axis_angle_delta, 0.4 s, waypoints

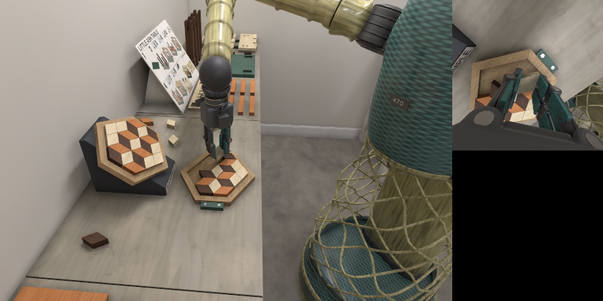R 625 -216 65, -1 0 -100, -100 -3 1, 30. Base. Camera 900 472 584, -33 -74 -58, -92 40 0

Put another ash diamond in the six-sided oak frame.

position: -0.1 0.0 -0.2; rotation: 0.14 -0.93 -0.34 0.4; gripper: 2.1
base: 0.0 0.0 0.0
